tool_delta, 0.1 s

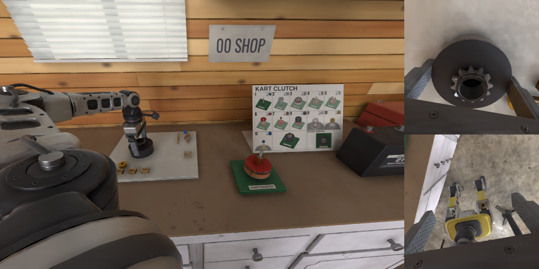R 285 15 15, 0 100 0, 64 0 -77, 110. L -269 402 535, 0 100 0, 3 0 -100, 101. Base. Head 50 33. Camera 448, 0 54 84, 100 0 0

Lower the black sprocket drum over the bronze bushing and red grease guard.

R500500500 L500500498500500500490 B500500500
